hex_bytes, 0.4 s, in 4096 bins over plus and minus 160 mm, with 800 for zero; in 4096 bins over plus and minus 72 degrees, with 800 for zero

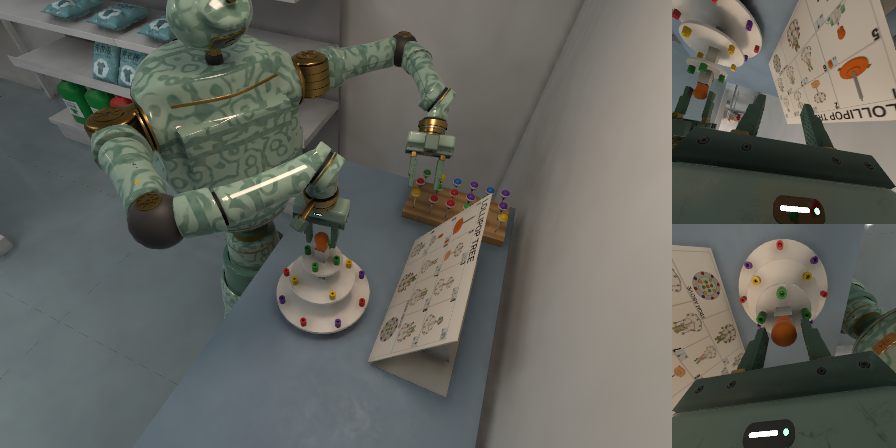R -27 644 531, -1 100 0, -97 -1 26, 46. L 220 607 678, -15 68 -72, 98 1 -19, 50. Base. Camera 892, 1 74 67, 100 -1 0

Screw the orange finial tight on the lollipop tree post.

7FB7FE8018158102F993F8008008008008008008C5800800800
